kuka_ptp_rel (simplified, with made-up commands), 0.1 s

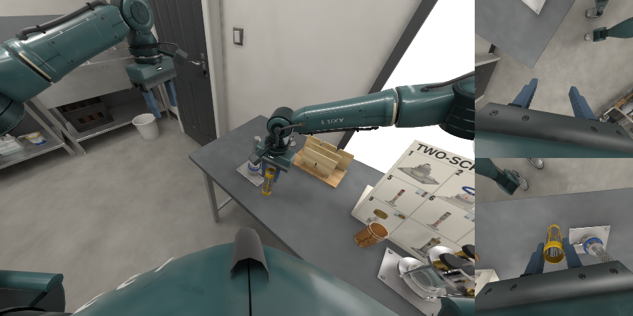R joints 103 23 -118 96 -80 67 -78, 460 -89 128, 0 -1 -100, 57 82 0, 34. L joints 101 38 -81 75 94 -107 108, 541 241 327, 0 0 -100, -94 34 0, 63. Torso joints 421. Base. Head 3 45. Camera 111 4 551, 71 4 -70, 5 -100 0

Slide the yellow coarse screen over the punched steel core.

R: PTP_REL {A1 2.12, A2 -0.26, A3 0.91, A4 -1.05, A5 2.46, A6 1.94, A7 -1.31}
R: GRIP(30.3)
